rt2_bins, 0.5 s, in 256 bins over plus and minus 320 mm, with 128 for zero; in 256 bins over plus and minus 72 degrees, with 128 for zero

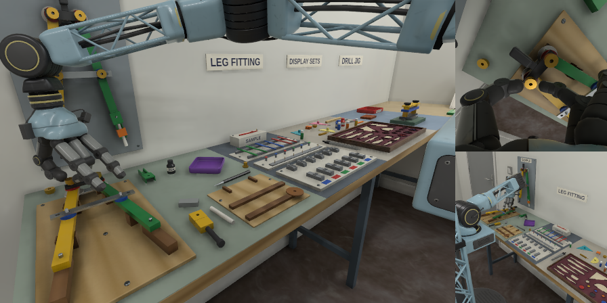R 785 473 60, -2 -1 -100, -86 -51 3, 27, tips 0 -26 158, 30 124 157, 0 24 160, -30 123 159. Camera 140 532 297, 71 -63 -33, -67 -74 -4

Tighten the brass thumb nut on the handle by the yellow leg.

0 128 128 128 128 128 127 223 128 130 128 128 128 128 128 126 128 128 128 128
